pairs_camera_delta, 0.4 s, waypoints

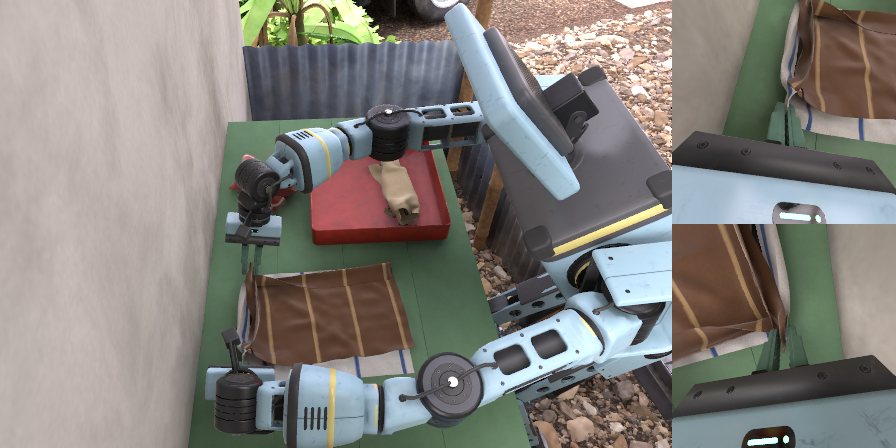R -184 95 1188, -14 87 47, -99 -8 -15, 13. L -173 267 1020, -14 1 99, 99 5 14, 2. Base. Camera 974, 0 -68 -73

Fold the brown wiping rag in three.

R: position x=-5 y=+5 z=+7 rotation rx=+1.0 ry=-2.3 rz=+2.1 grip=+11 | L: position x=+0 y=+0 z=+0 rotation rx=+0.3 ry=+0.5 rz=+0.0 grip=+1 | base forward=+0 left=+0 turn_left=+0.0
